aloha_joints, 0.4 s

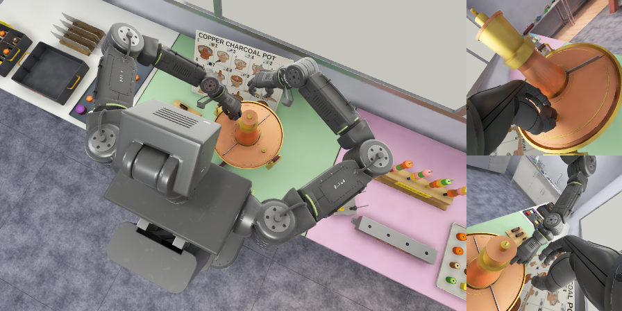R joints 77 37 -80 102 101 -61 -36, 468 -26 377, 3 3 -100, -9 100 3, 30, tips 13 18 105, 20 61 105, 6 60 105, -8 34 55, -18 33 50. L joints 88 33 -130 100 117 -18 -52, 426 63 189, 0 0 -100, 1 100 0, 21, tips 13 -21 105, 20 -55 106, 6 -55 106, -8 -34 55, -18 -33 50. Torso joints 906. Base. Camera 24 -140 1228, 24 12 -96, 43 -90 0
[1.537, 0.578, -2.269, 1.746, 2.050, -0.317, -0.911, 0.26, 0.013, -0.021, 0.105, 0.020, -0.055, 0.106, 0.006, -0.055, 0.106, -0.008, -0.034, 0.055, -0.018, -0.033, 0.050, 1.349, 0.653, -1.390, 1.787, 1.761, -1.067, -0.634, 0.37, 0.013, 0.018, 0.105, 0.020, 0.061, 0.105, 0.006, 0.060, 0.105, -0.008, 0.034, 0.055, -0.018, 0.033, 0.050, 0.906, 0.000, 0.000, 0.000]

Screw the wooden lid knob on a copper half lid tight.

[1.367, 0.453, -1.976, 1.417, 2.189, -1.055, -1.757, 0.05, 0.014, -0.036, 0.101, 0.019, -0.048, 0.103, 0.005, -0.047, 0.102, -0.008, -0.034, 0.052, -0.017, -0.033, 0.047, 1.355, 0.654, -1.387, 1.789, 1.766, -1.072, -0.631, 0.38, 0.013, 0.017, 0.105, 0.020, 0.061, 0.105, 0.006, 0.060, 0.105, -0.009, 0.034, 0.056, -0.018, 0.033, 0.050, 0.902, 0.000, 0.000, 0.000]
